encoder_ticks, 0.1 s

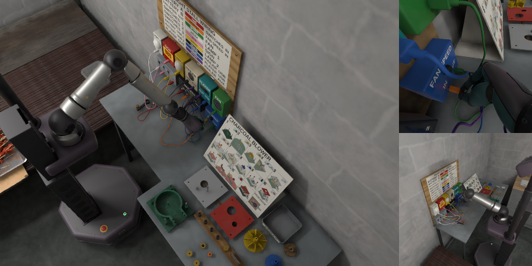R joints -9 69 -38 88 -36 -5 149, 659 -237 46, 62 11 -78, -4 -98 -17, 0, tips 15 36 125, 17 52 126, 7 43 70, -10 40 63, -21 39 57. Torso joints 753. Base. Camera 30 -981 1634, 32 39 -87, 79 -62 1
1948,2835,1615,3052,1642,1989,3738,0,15,36,125,17,52,126,7,43,70,-10,40,63,-21,39,57,753,0,0,2048

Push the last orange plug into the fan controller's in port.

1940,2840,1616,3038,1655,2011,3748,0,17,51,120,19,39,121,7,43,68,-10,40,60,-20,39,54,753,0,0,2048
